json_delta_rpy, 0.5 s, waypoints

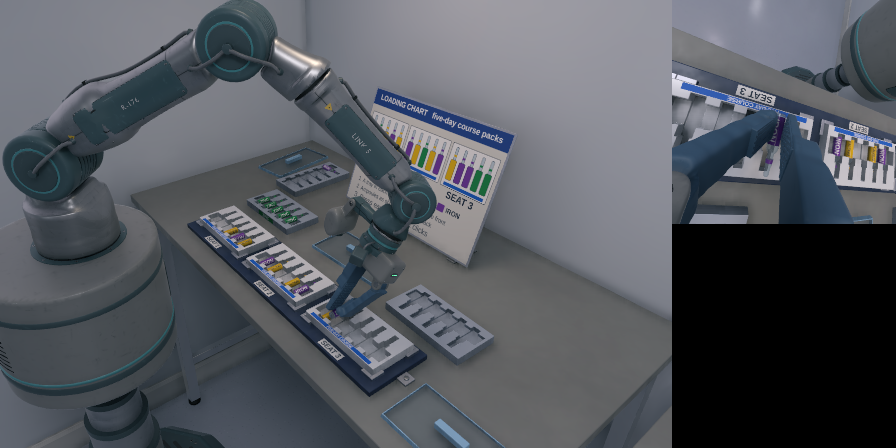R 304 -430 69, -46 28 -85, 17 96 23, 10. Base. Camera -257 -972 718, 61 60 -52, 69 -72 -1

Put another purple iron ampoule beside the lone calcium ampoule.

{"arm": {"position": {"x": 1.3, "y": 1.0, "z": -9.7}, "rotation": {"roll": 0.2, "pitch": 0.3, "yaw": 0.5}, "grip": 0.08}, "base": {"forward": 0.1, "left": 0.2, "turn_left": 0.0}}
